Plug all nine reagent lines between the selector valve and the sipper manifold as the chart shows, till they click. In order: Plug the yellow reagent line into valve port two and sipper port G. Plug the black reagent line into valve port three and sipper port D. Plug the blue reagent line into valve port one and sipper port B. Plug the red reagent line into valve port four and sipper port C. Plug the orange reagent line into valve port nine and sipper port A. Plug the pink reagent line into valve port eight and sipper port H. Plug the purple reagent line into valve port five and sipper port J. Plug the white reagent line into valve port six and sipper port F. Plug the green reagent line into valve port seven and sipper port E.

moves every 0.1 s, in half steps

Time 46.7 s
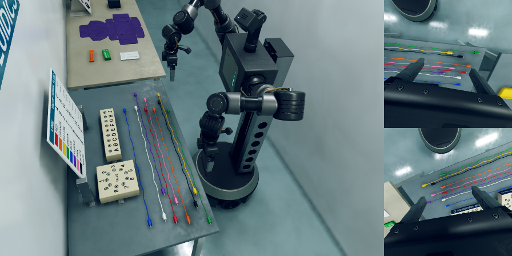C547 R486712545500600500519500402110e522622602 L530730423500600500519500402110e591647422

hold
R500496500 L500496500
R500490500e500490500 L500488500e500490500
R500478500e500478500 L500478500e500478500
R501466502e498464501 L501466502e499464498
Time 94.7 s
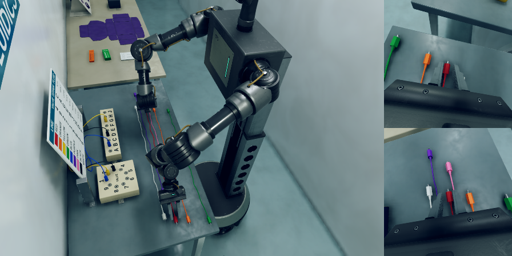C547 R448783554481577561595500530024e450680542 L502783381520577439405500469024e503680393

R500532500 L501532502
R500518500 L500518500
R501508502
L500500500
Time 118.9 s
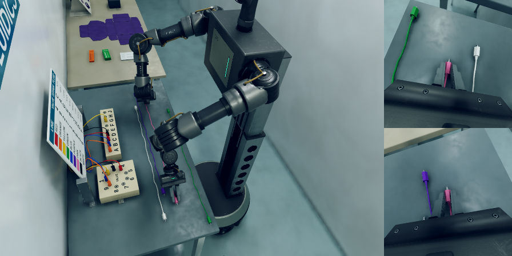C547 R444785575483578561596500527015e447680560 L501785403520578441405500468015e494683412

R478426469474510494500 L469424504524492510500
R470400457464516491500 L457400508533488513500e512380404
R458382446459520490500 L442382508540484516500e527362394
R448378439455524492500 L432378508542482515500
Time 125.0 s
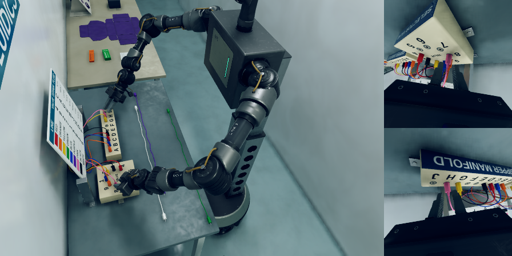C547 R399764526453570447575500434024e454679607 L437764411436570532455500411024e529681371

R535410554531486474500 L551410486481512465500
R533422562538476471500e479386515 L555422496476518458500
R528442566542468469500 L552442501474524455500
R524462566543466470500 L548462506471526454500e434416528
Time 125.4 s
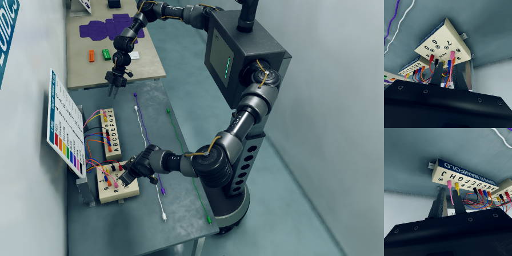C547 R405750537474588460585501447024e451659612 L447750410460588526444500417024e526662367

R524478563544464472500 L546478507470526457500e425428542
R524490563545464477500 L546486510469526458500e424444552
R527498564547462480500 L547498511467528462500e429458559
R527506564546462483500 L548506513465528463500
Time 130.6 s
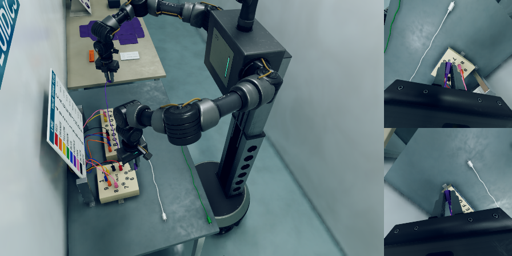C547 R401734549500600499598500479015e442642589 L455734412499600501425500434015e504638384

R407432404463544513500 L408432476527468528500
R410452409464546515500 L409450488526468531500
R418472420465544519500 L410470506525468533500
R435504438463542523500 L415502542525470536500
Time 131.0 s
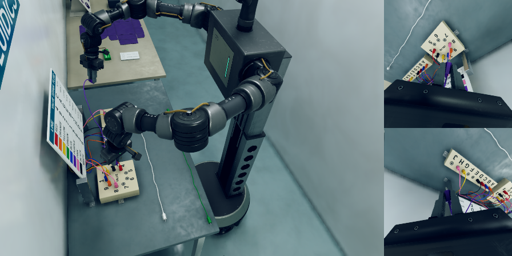C547 R384723531487597477587500452015e441643583 L437723409478596516441500419015e509639379

R453532460462536529500 L422530571524472539500e505564489
R484568484462528529500 L451566592523478540500e515586487
R514592503466520528500 L486590592522486538500e526606482
R545610515469512526500 L528612573518492534500e545618474
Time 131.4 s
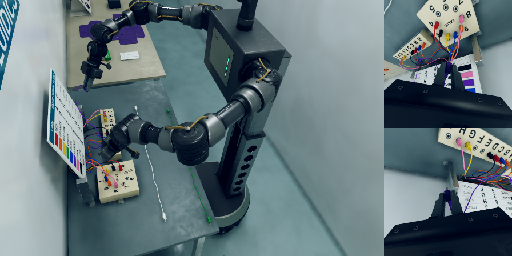C547 R379734526465585460576500435015e444657596 L426733424452584525454500411015e511653377

R563618517474504523500 L555620545516498530500e561616468
R564612519479500519500 L564614522513500525500
R555604516483498517500 L558608514512502521500
R539588514486500515500 L541590510510500518500
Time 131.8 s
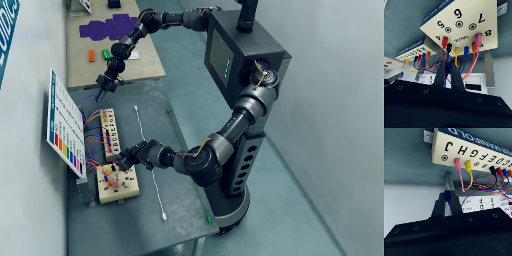C547 R389755529454573449575500434015e454675610 L436755430439573531455500411015e521674373

R526574513488500511500e528552512 L528574510507500514500
R517554510491500508500 L517554507505500511500
R511538505495500506500 L513540505503500508500
R510524500496500505500 L508526502503500505500
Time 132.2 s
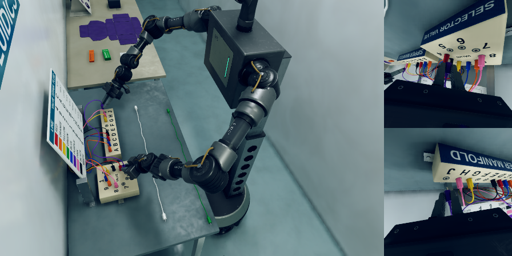C547 R393766531450566444575500433015e458684612 L440766431433566534455500411015e527685374

R507516500 L506516501502500503500
R504508502498500501500 L503506501
hold
hold
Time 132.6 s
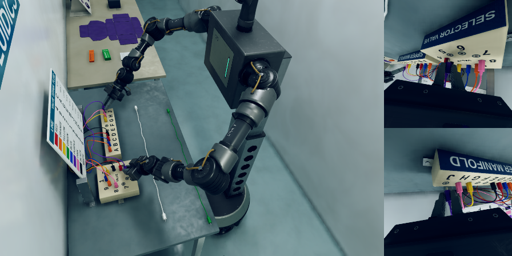C547 R394768531449565443575500433015e459686612 L441768431432565535455500411015e528687374

L500500500
hold
hold
hold
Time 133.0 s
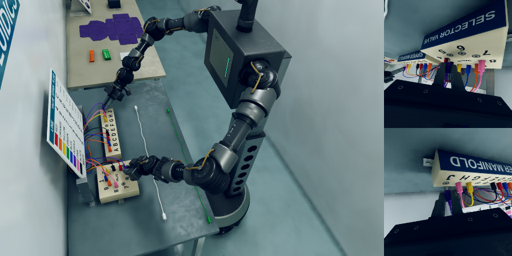C547 R394768531449565443575500433015e459686612 L441768431432565534455500411015e528687374

hold
hold
hold
hold
R499504498 L500506500
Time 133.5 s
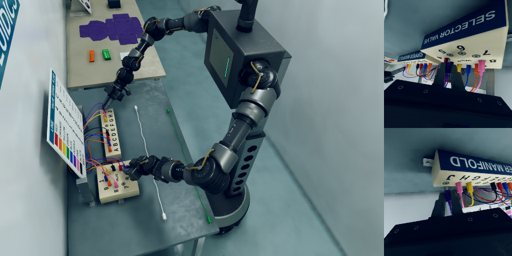C547 R394768531449565444575500433015e459686612 L441768431432565534455500411015e528687374

R499510498 L500512500
R502516499 L500516500
R500518500 L500516500
R500520500 L502520499
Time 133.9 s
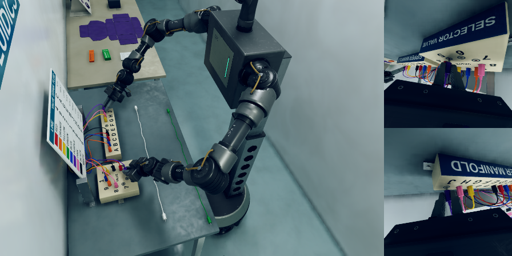C547 R393771531449565443575500433015e459687611 L441771432432565535455500411015e528688375

R500520500 L503522501
R500528500500500500500 L500528500e494512512
R500532500 L500532500499500498500e494512512
R499534498 L500534500
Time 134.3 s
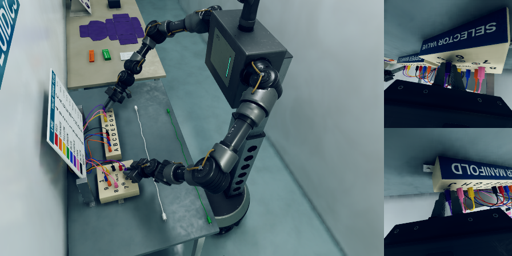C547 R394772531448563442574501433015e460690609 L441773432430563535455499411015e528690376

R499536498 L499536498
R499530498 L500530500
R500528500 L500528500
R500518500 L500518500
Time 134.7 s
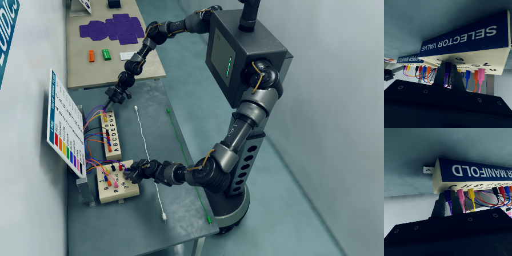C547 R394773531447562442574501433015e460691609 L441774432430562535455499411015e528691377

R500506500 L500508500
R500500500 L500500500
R500494500 L500496500
L500494500
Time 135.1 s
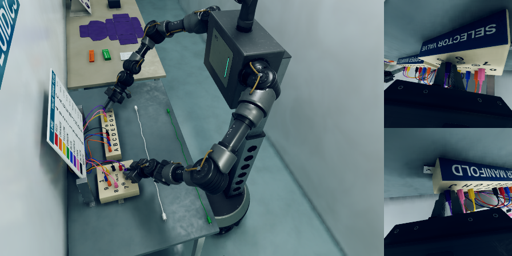C547 R393773531449565443575500434015e460689610 L441773432432565535455500411015e528690376

hold
R500494500
hold
hold
R500496500 L502498499
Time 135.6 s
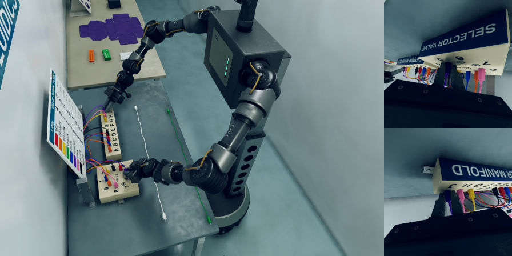C547 R393773531450565443575500434015e460689610 L441773432432565534455500411015e527690376

R500500500498500501510 L502500499501500502510
R500500500498500501509 L502502499501500502509
hold
hold
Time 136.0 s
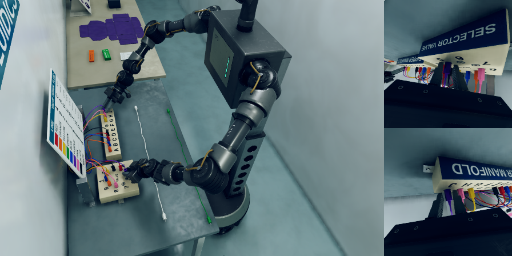C547 R393773531449565443575500434024e460689609 L441773431432564535455500411024e528690376

R504500502 L502498499
R508482509503500498500 L508480497498500497500
R515458514508500494500 L517456493494500492500
R525424526517498486500e486422539 L534424482489502481500e499418460
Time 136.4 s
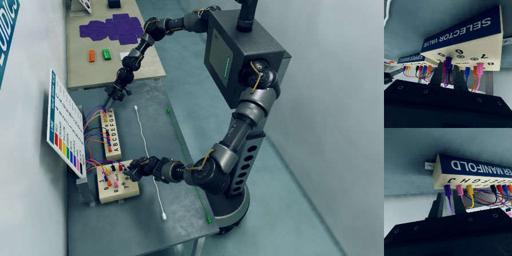C547 R395768532451568445575500433024e460686612 L443768430434568533455500411024e528687374

R538406534526492477500e478398539 L549406469484506470500e494388456
R542404537534482472500 L554404455477514460500e481372465
R543426531541474467500 L555426450474520455500e470382484
R540450526545468467500 L550450446470526453500
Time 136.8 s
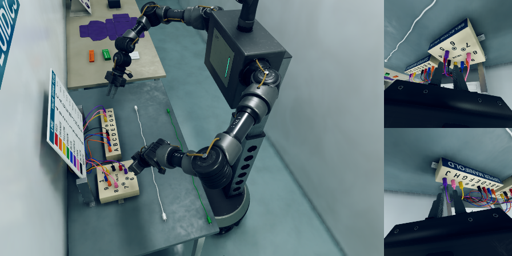C547 R403751539470586458582501443024e455667617 L453752422456586527446499416024e526665367

R535466522547464470500 L546468444468528454500
R535482519548462472500 L545484442467530455500
R537494518551462475500 L545494442465528456500
R541506518551462479500 L547506445463530460500
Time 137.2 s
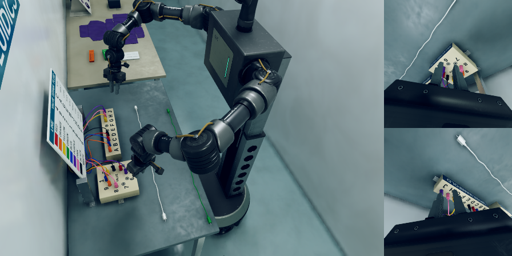C547 R410748543493598483594500466024e447657604 L461749412486598513431500428024e517652371

R543516517552460484500 L549516444461530461500
R545530520553460485500 L551530443458530463500
R544540521554462490500 L551540443457528466500e438504562
R549554525553462493500e485518384 L555554443457530469500e443522561
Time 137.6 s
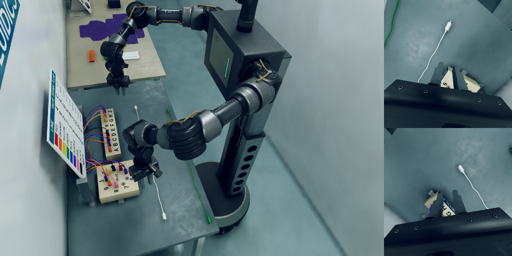C547 R418754547501599516600501491024e442655584 L471755401509599487418500442024e506650381

R550566526554462497500e493524376 L558564440455530470500e447538568
R552576530553462500500e504544378 L563576440455530473500
R549580529551464504500e514566383 L561580441454528476500
R544574528545470505500 L554578448459524482500
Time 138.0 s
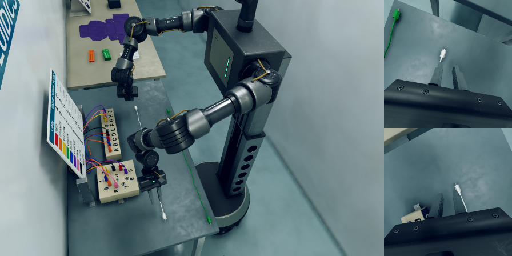C547 R427769552493588548599500515024e442663562 L483769390520588457409501459024e498659393

R538564523536474507500 L544566458464520486500
R528550520526480506500 L534550469474514491500
R522538514518486505500 L526536477481512494500
R514522510512492504500 L517522486488506496500
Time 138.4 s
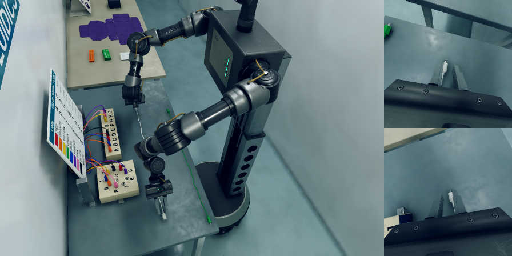C547 R432778556483578560596500527024e447675550 L489778384520578441405500468024e496672401

R508512504507496503500 L510516493493504497500
R504506502 L505508497497502499500
hold
hold
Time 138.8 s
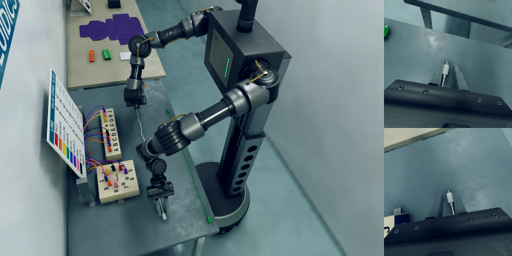C547 R433779556482577561596500528024e448678548 L489779383520577439405500469024e495674402

hold
R500518500502496499500 L501516502
R500536500502494499500 L503534501497498499500
R503542501 L504542502e510544515
R500532500 L501532502e511538509
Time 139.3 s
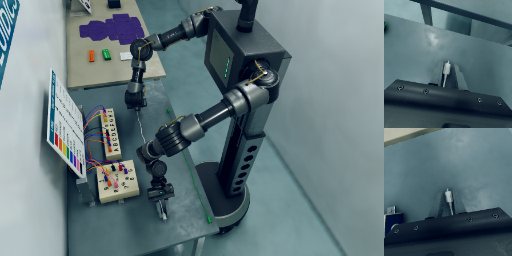C547 R433784556481576562595499531024e450682547 L490784383521576439405500468024e496679405

R500518500 L500518500e510520500
hold
hold
R500500500500498500477 L501498502500500500477
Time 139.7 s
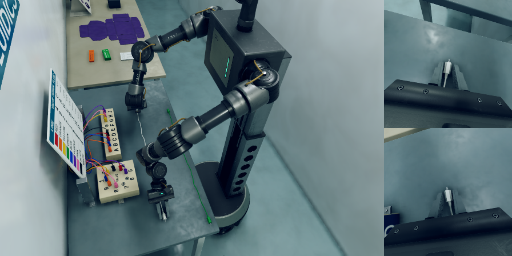C547 R433787556481576561595499531024e451684546 L490787383521576439405500468024e497682405

hold
hold
hold
L500500500
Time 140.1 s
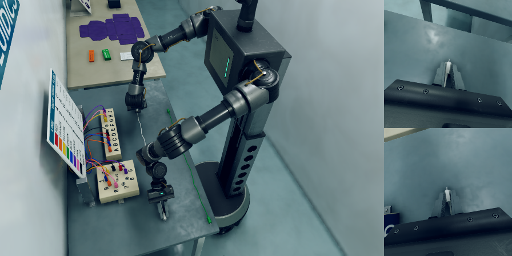C547 R433787556480576561595499532015e451684546 L490787383521576439405500468015e497682405

hold
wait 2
R498482497494502499500 L493482505507498503500
R493460490486506497500 L487460509513496505500
R481424479474512494500 L475424517526492509500
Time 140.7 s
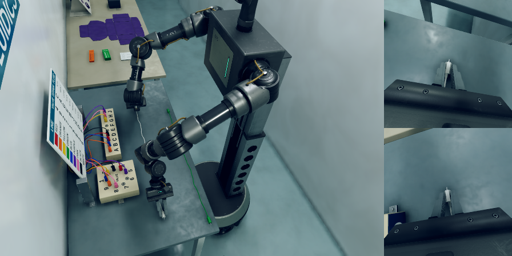C547 R432782555482580557596500530015e449680549 L488782384520580443406500467015e497678402

R475400471464516491500 L467400523534488511500
R462380463457522491500e459376592 L453380527540484516500
R455378456454526490500 L446376530543480517500
R442378448454532493500 L433378529542476519500
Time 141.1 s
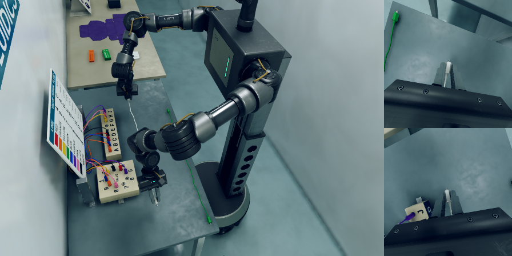C547 R425760547494593535599501515015e441658565 L479759390515593468410500457015e503657386

R433382444455534495500 L423382529541474520500e536412451
R423390441456538499500 L416392526539470522500
R415398444457540501500 L412398524538470523500
R409406446459544504500 L410406521536468524500
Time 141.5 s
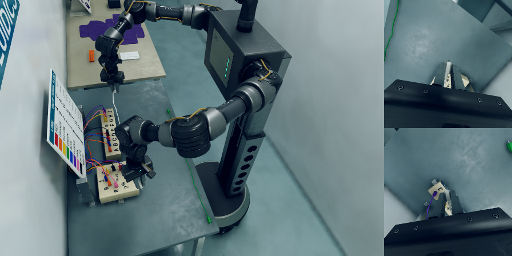C547 R410739536500600507599500489015e440645576 L463739395504600494420500440015e509643378

R405414447460544506500 L411412515531466524500
R403424448464544511500 L411426512528466527500
R403436448463544513500e501486502 L413436514527466528500
R414456438464544518500 L412456527526468531500
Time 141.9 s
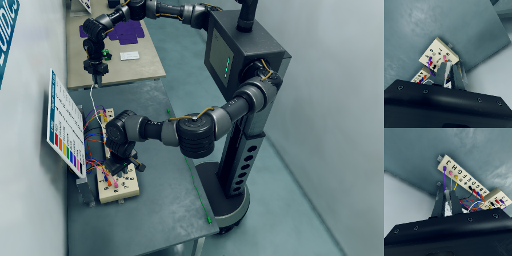C547 R391725526493598483592500460015e441641577 L446725398486598512436500423015e512639375

R428478428463542521500 L415476542524468532500
R456510409463540523500 L419510566524470535500e505544489
R482538396462536526500 L427538584524474539500e509568492
R516572404463528528500 L457572593524480539500e523592484
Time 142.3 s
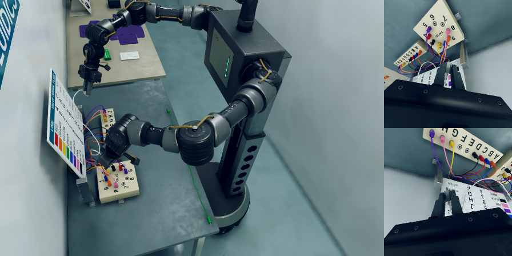C547 R384727508472589465578500438015e441648579 L430727411461589522451500413015e513647375

R542596427466518528500 L491594586522486538500e540610477
R564610466471508525500 L531610563518492534500e560612471
R573618496476502521500 L558618542515498529500e570610471
R565610516481500518500 L562610523513500525500e570600478
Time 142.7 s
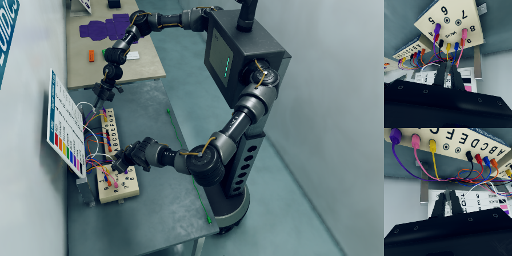C547 R394748502457576452575500433015e444668589 L435748422442576529455501411015e522667370

R551602518483498517500 L553600514510502522500e560584488
R536586514485498513500 L538586510507502517500e546574500
R527574511488500511500 L528574505506500513500e535562505
R519552506491500508500 L518554505505500511500e525548507
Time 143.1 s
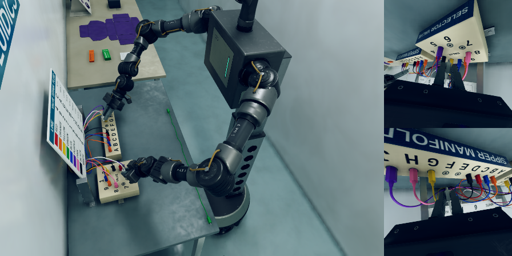C547 R400763505451568445575500434015e451682595 L442763423435568533455501411015e531681369

R513538505495500506500 L514538503503500508500e515532507
R508524502496500505500 L509524503502500506500e511522505
R506516501497500502500 L505514504502500503500e505512504
L501508502
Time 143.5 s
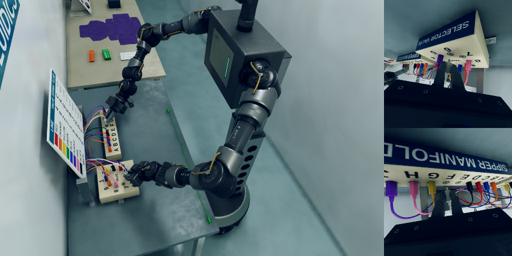C547 R402768505449565443575500434015e453687596 L444768424432565535455500411015e534686371

hold
hold
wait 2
R502506499 L503506501
R502512499 L503512501
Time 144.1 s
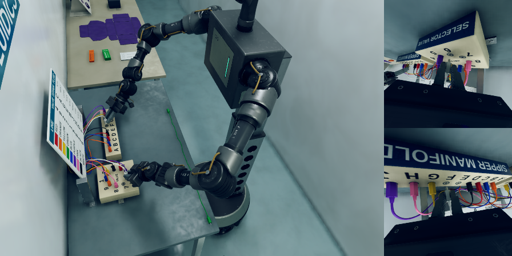C547 R402768505449565443575500434015e453688596 L443768424432565535455500411015e534687371

R502516499 L503518501
R500516500 L500516500
R500518500 L500518500
R500522500 L500520500
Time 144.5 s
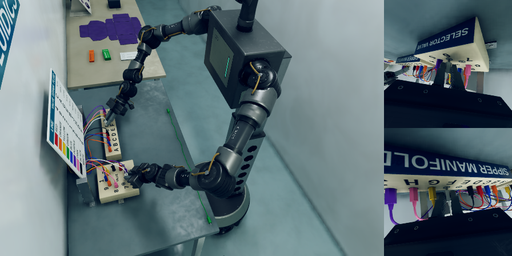C547 R402771505449565443575500434015e454690595 L444771424432565535455500411015e533689372

R500526500500500500500 L500526500
R500532500 L500532500
R500534500 L500534500
R500536500 L500536500
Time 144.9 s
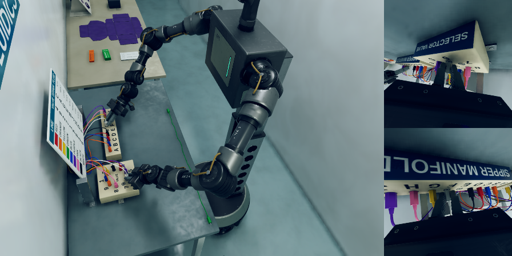C547 R402773505448563442575501433015e455692593 L444773424431563535455500411015e534691373

R500530500 L500530500
R500528500 L500526500
R500518500 L500516500
R500506500 L500506500
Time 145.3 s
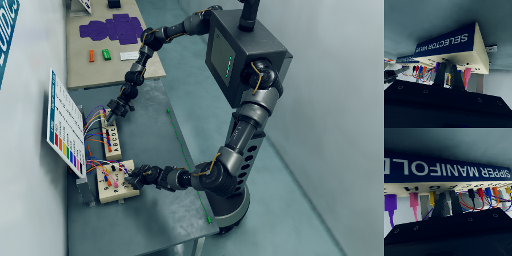C547 R402773505448562442575500433015e455693593 L444773424431563535455500411015e534691373

R500500500 L500500500
R500494500 L502494499
Re493488497
hold
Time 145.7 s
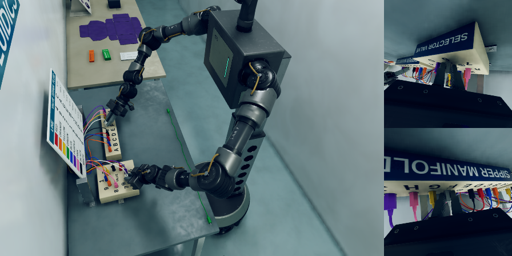C547 R402773505450565443575500434015e454691594 L443773424433565535455501411015e534690373

hold
hold
R501498502 L502498499
R501500502498500501510 L502500499499500503510
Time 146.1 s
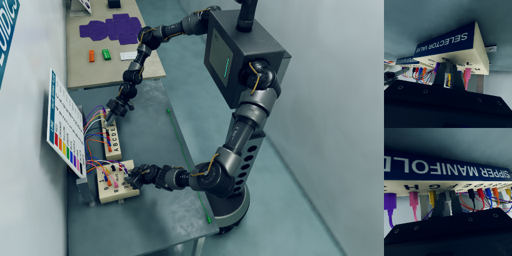C547 R402773505450565443575500434015e454691594 L443773424433565535455501411015e533690373

R501500502498500501509 L502500499499500503509
L503502501
R503502501
R503500501 L501500502
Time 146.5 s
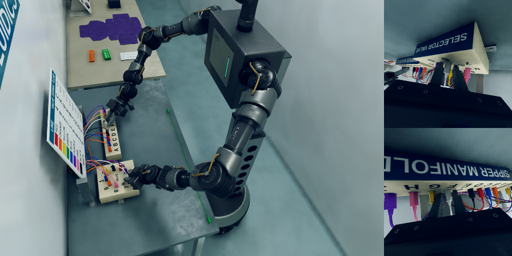C547 R402773505449564443575500434024e454691594 L444773424432565535455500411024e534690373

R506484505503500498500 L506482498498500497500
R511460512507500495500 L514460493497500492500e501460477
R524430525514500488500 L532430483491500484500e504428461
R539412536521496481500 L551412475487504475500e507406454
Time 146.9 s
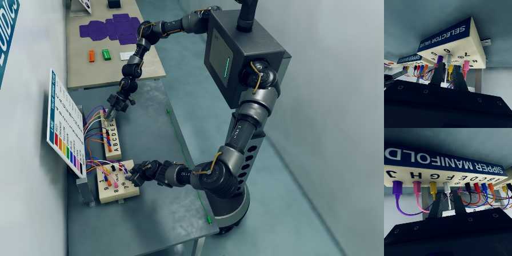C547 R405764508453570447575500434024e453685598 L447764422437570532455500411024e534684369

R558410545531486474500 L571410466481512465500e507394457
R572422548537476469500 L587422457476518458500e502392467
R580442549542470469500 L596444453472522456500e495404479
R582460548546466471500 L598460452472526456500e490420490
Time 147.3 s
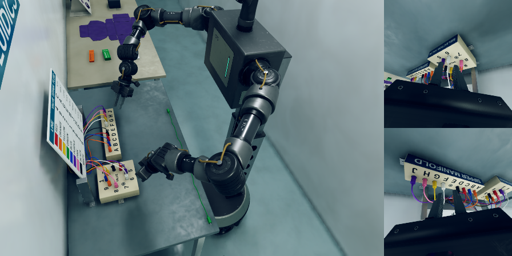C547 R419750518474588460584500446024e448666602 L464750414461588526444499417024e536664362

R585478546547464473500 L600478455470528457500e483434497
R586490543546464475500 L600488455469528458500
R589500545547464477500 L602500454466528461500
R588506546548464482500e480470429 L600506455465528463500
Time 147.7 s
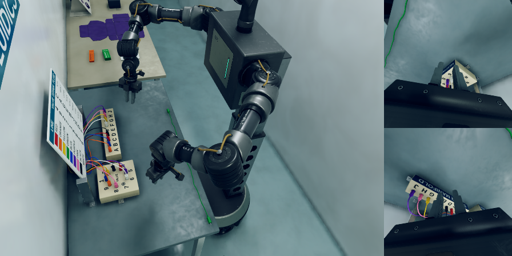C547 R435748526495599485595500468024e444656594 L483748405488599511430499429024e533653361

R589518545549464486500e481478416 L603520456463528465500
R592528546550464488500e484492402 L606528453462528466500
R595542549549464490500e488502387 L608542452461528468500
R596550551551464494500e495508365 L610550451461528471500
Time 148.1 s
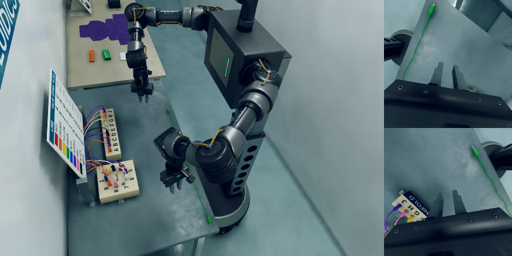C547 R452755536501599516600500492024e441654577 L503754397509599487418500443024e527652364

R596562555551464496500e506526350 L612564452459528472500e447542539
R598568554550464499500e521552340 L612570452457528473500e439556549
R595574556548466503500e538576343 L610574451457526476500e444578556
R587572552542468505500e554592356 L602572454460524481500e458594558
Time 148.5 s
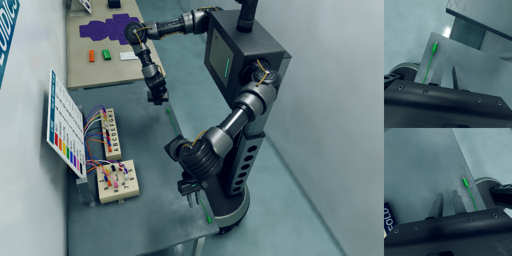C547 R470768546493588546599500515024e444662548 L524768387520589458409500458024e518663372

R573564542535474505500e561586378 L586564463467520487500e465590558
R560552534528480505500e561576402 L570554471473516489500e464576561
R541536525521486505500e549558434 L547536480480512492500e474556550
R528526520514490503500e537546462 L533526485485508496500e485544535
